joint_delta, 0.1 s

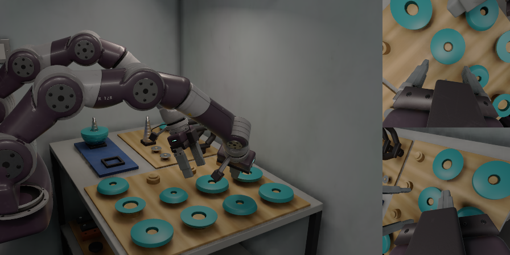R joints 9 43 35 49 51 44 -75, 652 -162 81, 39 48 -78, 57 -80 -21, 0. L joints -21 43 21 69 27 30 -55, 573 -57 72, 23 -33 -91, -81 -58 1, 84. Torso joints 673. Base. Camera 24 -967 579, 48 81 -33, 86 -51 1

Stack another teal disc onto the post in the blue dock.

R499503502498503497497500 L499506500495501499500500 B500500500
